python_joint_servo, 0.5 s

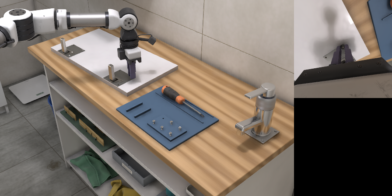R joints -56 90 95 67 88 85 168, 831 240 37, 0 -1 -100, 1 -100 1, 13. Torso joints 615. Camera 481 -944 778, 27 78 -57, 94 -35 -4
arm.servo_j([-0.973, 1.569, 1.665, 1.174, 1.529, 1.479, 2.932])
arm.gripper.move(0.013)
torso.move(0.615)

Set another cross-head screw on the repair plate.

arm.servo_j([-0.974, 1.593, 1.653, 1.187, 1.514, 1.499, 2.806])
